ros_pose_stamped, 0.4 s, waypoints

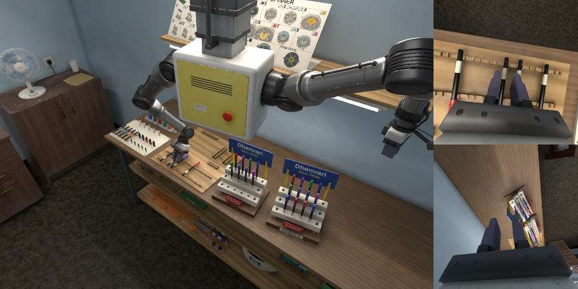R 130 -590 533, 0 0 -100, -94 33 0, 24. L 157 391 63, -56 12 -82, 21 98 0, 21. Base. Camera -807 -414 1171, 68 37 -63, 48 -88 -1
right_pose: {position: {x: 0.1303, y: -0.5904, z: 0.5328}, orientation: {x: -0.580, y: 0.815, z: 0.000, w: 0.001}}
right_gripper: {position: 0.0243}
left_pose: {position: {x: 0.1575, y: 0.3907, z: 0.0631}, orientation: {x: -0.101, y: -0.949, z: -0.034, w: 0.298}}
left_gripper: {position: 0.0213}
base: {forward: 0.0000, left: 0.0000, turn_left: 0.000}

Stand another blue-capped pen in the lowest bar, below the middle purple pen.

right_pose: {position: {x: 0.1300, y: -0.5906, z: 0.5330}, orientation: {x: -0.580, y: 0.815, z: 0.000, w: 0.001}}
left_pose: {position: {x: 0.1566, y: 0.3893, z: 0.0367}, orientation: {x: -0.101, y: -0.949, z: -0.033, w: 0.298}}
